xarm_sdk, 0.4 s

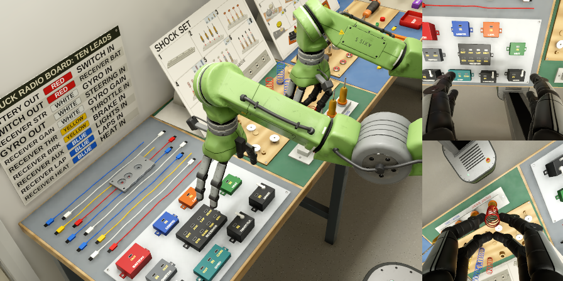R 453 -6 132, 0 0 -100, 50 86 0, 19, tips 19 -18 146, 18 18 146, -18 7 143, -18 -7 143. L 472 311 151, 0 0 -100, 0 -100 0, 126, tips 18 74 147, 18 -74 147, -18 -74 147, -18 74 147. Base. Camera 34 832 910, 49 -54 -69, -79 -61 -8
right.set_servo_cartesian([453.1, -6.4, 131.6, -179.9, -0.1, 149.9])
right.set_gripper_position(131)
right.move_thumb(18.5, -17.9, 146.4)
right.move_index(18.4, 17.6, 146.3)
right.move_middle(-18.4, 6.9, 142.7)
right.move_ring(-18.4, -7.0, 142.7)
left.set_servo_cartesian([471.7, 311.4, 151.4, 179.9, 0.0, 0.0])
left.set_gripper_position(850)
left.move_thumb(18.4, 74.0, 146.6)
left.move_index(18.4, -74.1, 146.5)
left.move_middle(-18.4, -74.1, 146.5)
left.move_ring(-18.4, 74.1, 146.5)
base.move(0.0, 0.0, 0.0)

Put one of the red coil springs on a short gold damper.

right.set_servo_cartesian([453.8, -6.1, 87.8, -180.2, -0.2, 149.8])
right.set_gripper_position(31)
right.move_thumb(18.5, -8.7, 143.3)
right.move_index(18.4, 3.7, 141.2)
right.move_middle(-18.4, 5.2, 142.1)
right.move_ring(-18.4, -5.4, 142.1)
left.set_servo_cartesian([471.9, 311.4, 151.5, 179.9, 0.0, 0.0])
